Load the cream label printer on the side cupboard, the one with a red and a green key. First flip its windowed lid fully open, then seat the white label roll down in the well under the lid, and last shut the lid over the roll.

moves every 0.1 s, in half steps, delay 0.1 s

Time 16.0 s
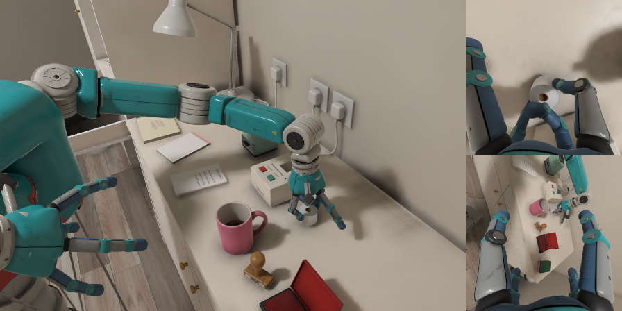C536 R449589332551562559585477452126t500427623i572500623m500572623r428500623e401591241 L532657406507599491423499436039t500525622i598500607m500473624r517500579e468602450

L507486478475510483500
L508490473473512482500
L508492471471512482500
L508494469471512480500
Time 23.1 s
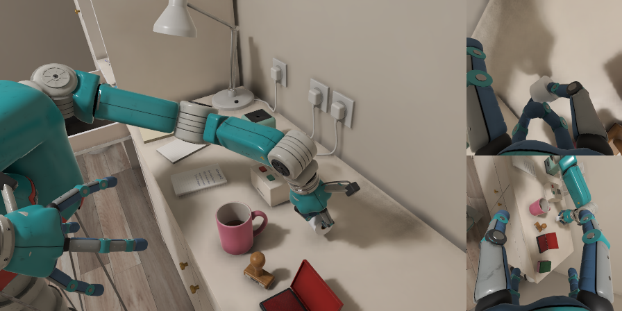C536 R449589333551562559585477452126t500427623i572500623m500572623r428500623e401591241 L536646392531594515543500410025t500516622i598500607m500477626r517500579e469606435

L479430559
L471460578e491480585
L467480588e480486597
L466496594
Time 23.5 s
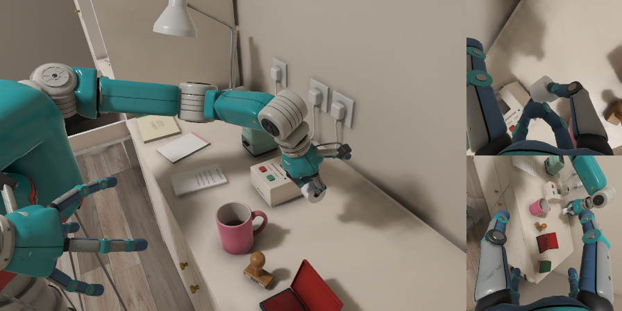C536 R449589332551562560585477452126t500427623i572500623m500572623r428500623e401591241 L532632403531594515543500410025t500516622i598500607m500477626r517500579e469599449

L466500594
L466502594
L467502590
L471500580
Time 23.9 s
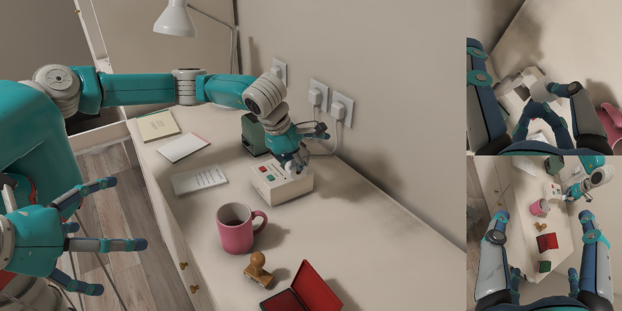C536 R449589333551562560585477452126t500427623i572500623m500572623r428500623e401591241 L525632424531594515543500410025t500516622i598500607m500477626r517500579e462598469

L476500566500500502500
L484498541
L491498519
L496498506
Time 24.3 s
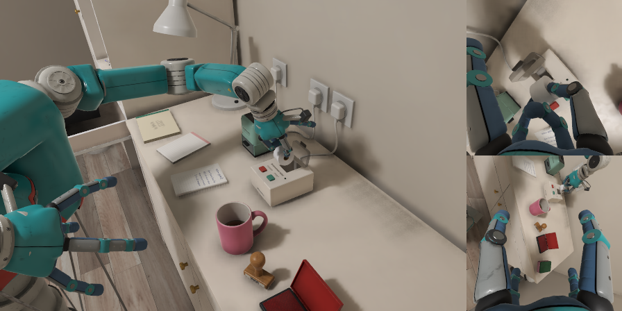C536 R449589333551562560585477452126t500427623i572500623m500572623r428500623e401591241 L520632438531594515543500410025t500516622i598500607m500477626r517500579e454596481

hold
hold
hold
L510502503506496502500
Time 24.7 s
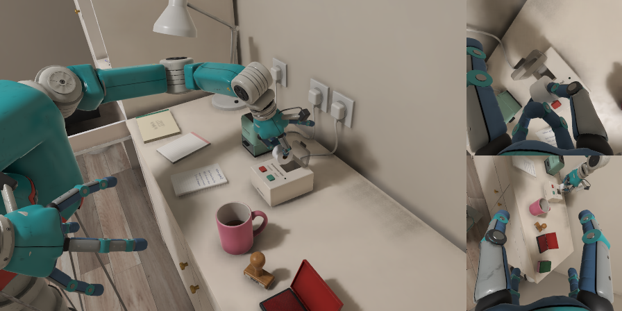C536 R449589333551562559585477452126t500427623i572500623m500572623r428500623e401591241 L520632438531594515543500410025t500516622i598500607m500477626r517500579e454596481

L522510507510492505500
L524518507512490505500
L520524505510490503500
L510526503506494502500
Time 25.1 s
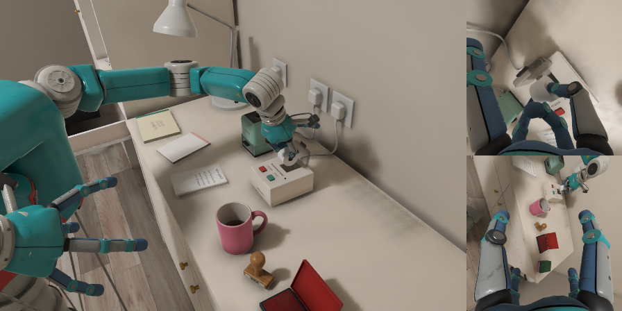C536 R449589332551562559585477452126t500427623i572500623m500572623r428500623e401591241 L524636440526594523548508413025t500516622i598500607m500477626r517500579e457596477

L504528502
L500530502502500500500
L498528500
L498516500
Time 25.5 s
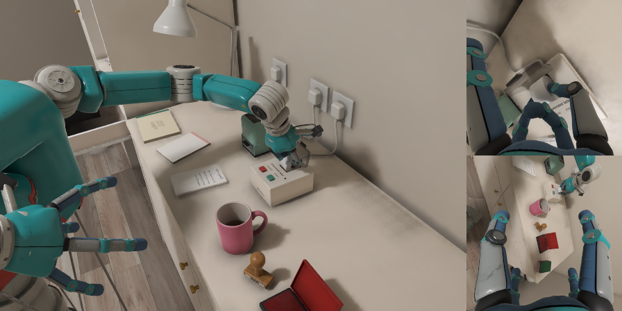C536 R449589333551562559585477452126t500427623i572500623m500572623r428500623e401591241 L526643440525593526550510414025t500516622i598500607m500477626r517500579e458599474

L498504500
L498498500
hold
Lt500510500m500495500
Lt500513499m500492500
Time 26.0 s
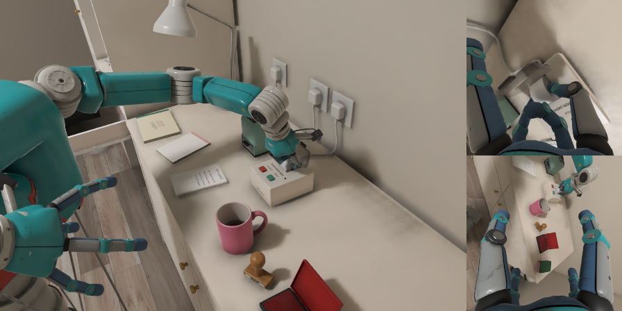C536 R449589333551562559585477452126t500427623i572500623m500572623r428500623e401591241 L526645440525593526550510414025t500516622i598500607m500477626r517500579e458600474

Lt500512498m500490500
Lt500509500m500495500
Lt500502502m500500499
Lm500503498
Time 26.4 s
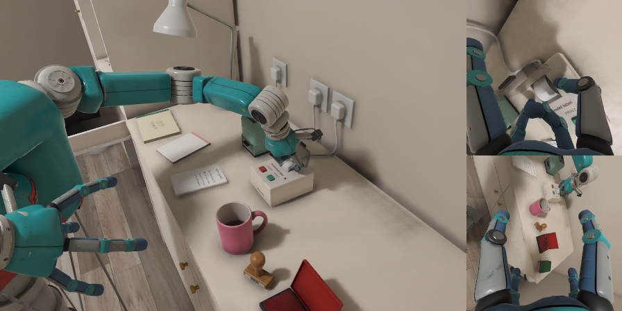C536 R449589333551562559585477452126t500427623i572500623m500572623r428500623e401591241 L526644440525593526550510414047t500529621i598500607m500469626r517500579e458600474

hold
hold
Lt500499500m500500499
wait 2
L498480506490508495500
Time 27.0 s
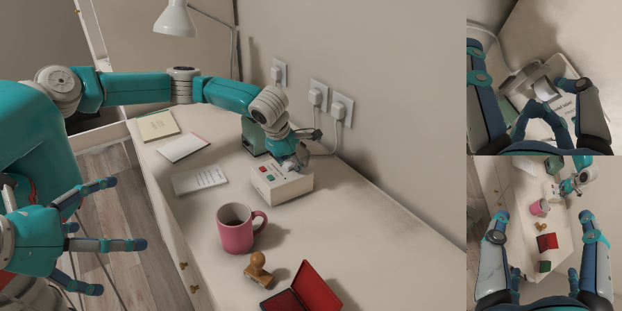C536 R449589333551562559585477452126t500427623i572500623m500572623r428500623e401591241 L526644440525593526550510414043t500528623i598500607m500472623r517500579e458600474

L499462512481516491500
L503446514486512493500
L509438510e500482506
L523444509
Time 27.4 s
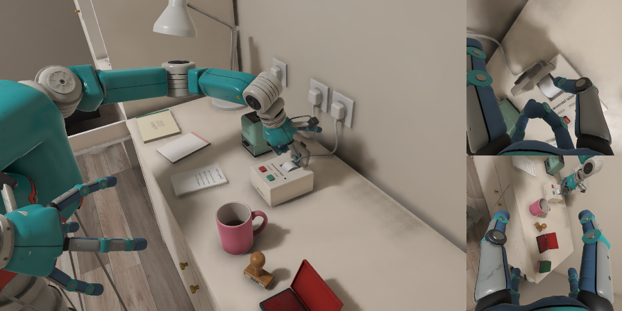C536 R449589333551562559585477452126t500427623i572500623m500572623r428500623e401591241 L526638442531594515543500410043t500528623i598500607m500472623r517500579e455597480

L535458516
L541476522
L541496522
L531516516
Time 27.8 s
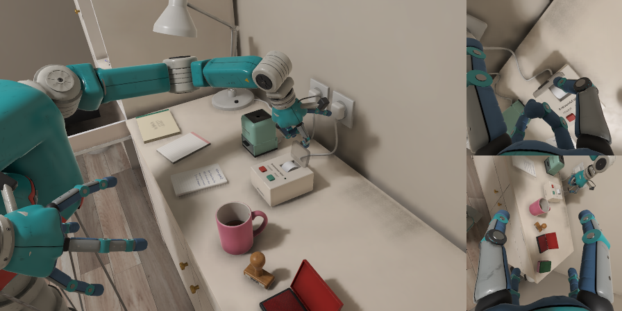C536 R449589333551562559585477452126t500427623i572500623m500572623r428500623e401591241 L533629445531594515543500410043t500528623i598500607m500472623r517500579e458594477

L512528507
L490524497
L473514490
L461502484
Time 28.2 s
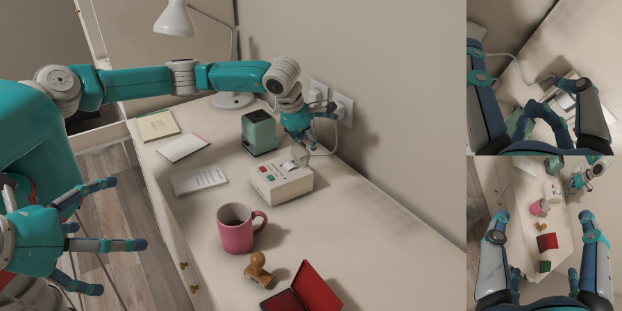C536 R449589333551562559585477452126t500427623i572500623m500572623r428500623e401591241 L536634446531594515543500410043t500528623i598500607m500472623r517500579e458595476

L455500481
L455506479
L459512480
L465520484
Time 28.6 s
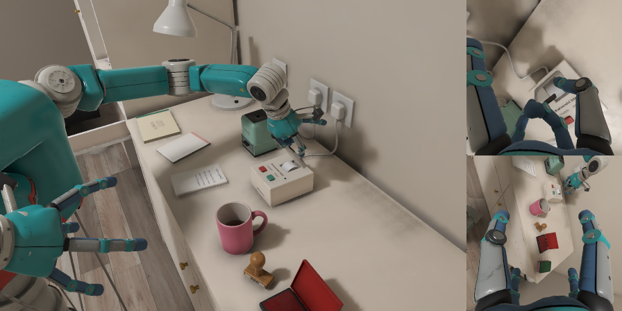C536 R449589333551562560585477452126t500427623i572500623m500572623r428500623e401591241 L528636442531594515543500410043t500528623i598500607m500472623r517500579e455597479

L471524488
L481524491
L490522495
L496522498
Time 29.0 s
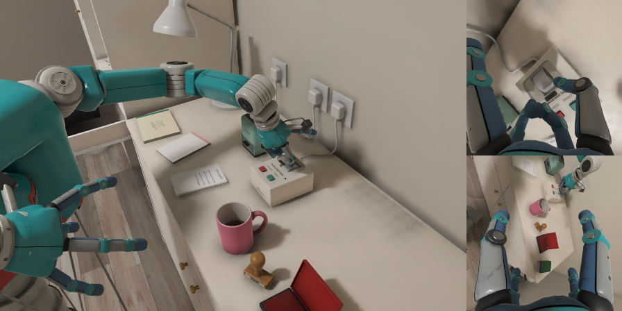C536 R449589333551562559585477452126t500427623i572500623m500572623r428500623e401591241 L522641440531594515543500410043t500528623i598500607m500472623r517500579e453599481

L498522500
L498522500
Lt500501501m500500502
Lt500501502
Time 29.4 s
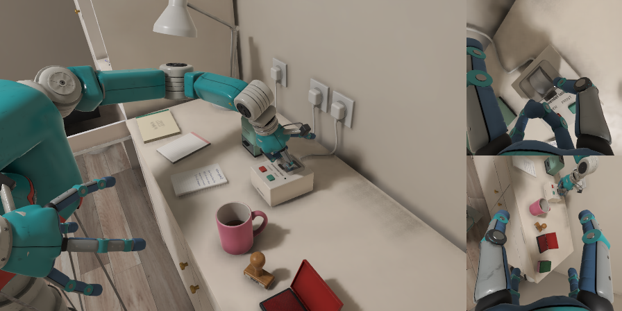C536 R448589332551562560585477452126t500427623i572500623m500572623r428500623e401591241 L521643439532593515543500410043t500528623i598500607m500471623r517500579e453600481

Lt500502502m500502502
L498514502t500512500i476500514m500489500r491500517
L496496502t500524499i449500516m500478499r456500541
L492470498t500536498i462500513m500464498r436500541
L479438489500500498500t500535497i488500504m500461497r431500526
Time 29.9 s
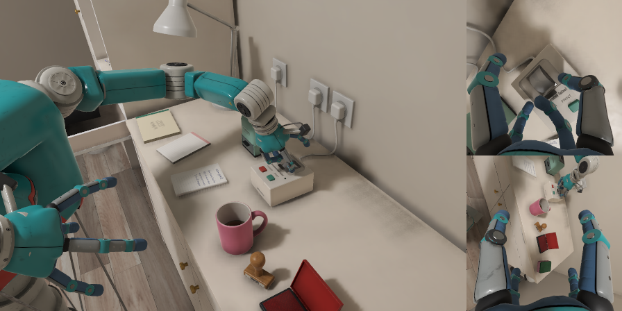C536 R449590333551562559585477452126t500427623i572500623m500572623r428500623e401591241 L521642439531594515543500410071t500543623i565500622m500459623r498500609e453600481

L461418480502500494500t500525499i513500501m500472499r442500507
L442422475504500494500t500511501i514500500m500486500
L434432470506500492500i508500499m500497501
L436442470506500492500t500500501r494500498e501458510
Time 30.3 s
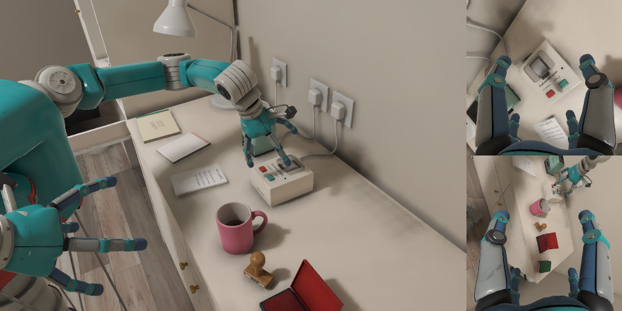C536 R449589333551562559585477452126t500427623i572500623m500572623r428500623e401591241 L512627435535592517543500410126t500573622i571500624m500426622r431500625e452594484

L446452475504500492500t500500501e501446510
L465470486e498458508
L486486495t500499500e500476502
L496496498e500482502
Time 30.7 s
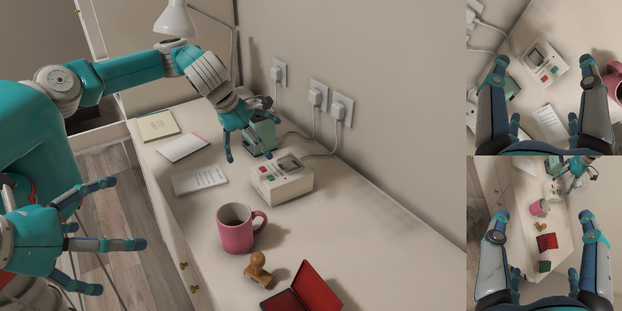C536 R449589332551562559585477452126t500427623i572500623m500572623r428500623e401591241 L502618430540590519543500410126t500573623i572500623m500427623r427500623e452585485

L498496500e500488500
L498496500e500494500
hold
hold
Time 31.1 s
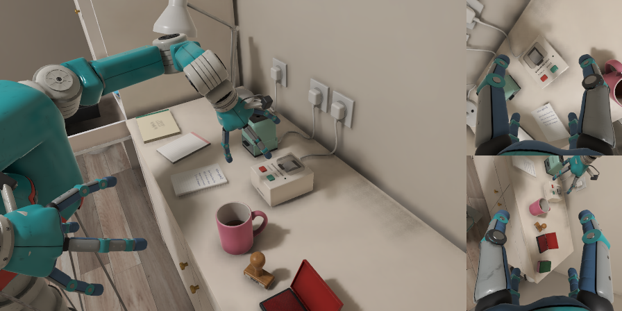C536 R449589333551562559585477452126t500427623i572500623m500572623r428500623e401591241 L502618430540590519543500410126t500572623i572500623m500427623r427500623e452582486

hold
hold
hold
hold
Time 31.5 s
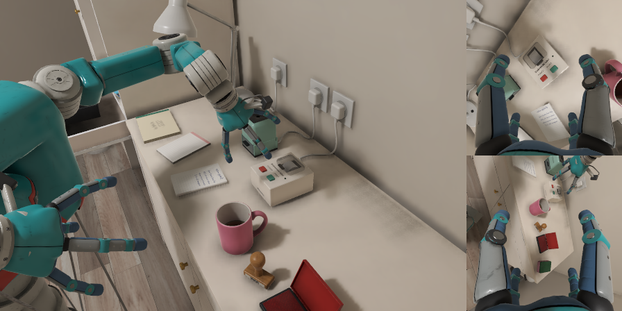C536 R449589333551562559585477452126t500427623i572500623m500572623r428500623e401591241 L502618430540590519543500410126t500573623i572500623m500427623r427500623e452582486

hold
hold
hold
hold
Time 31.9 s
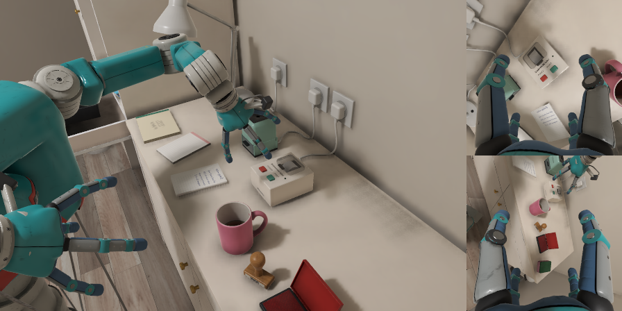C536 R449589333551562559585477452126t500427623i572500623m500572623r428500623e401591241 L502618430540590519543500410126t500573623i572500623m500427623r427500623e452582486

done
